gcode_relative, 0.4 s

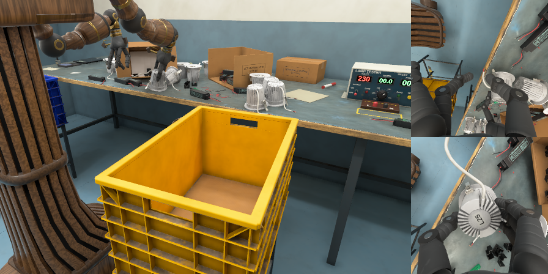R 662 40 852, 5 44 -90, 80 52 30, 69, tips 0 -45 145, 23 36 146, 0 42 146, -23 36 146. L 539 160 909, 5 -19 -98, 98 22 1, 22, tips 0 21 145, 23 -102 129, 0 -19 147, -23 -102 130. Camera -512 -957 1172, 78 47 -42, 51 -86 0

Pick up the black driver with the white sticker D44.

T1 G91 G1 X3.2 Y6.1 Z-7.5 A0.0 B0.0 C0.3 S54.4
T2 G91 G1 X-8.1 Y6.7 Z-13.1 A1.8 B0.4 C0.6 S22.1
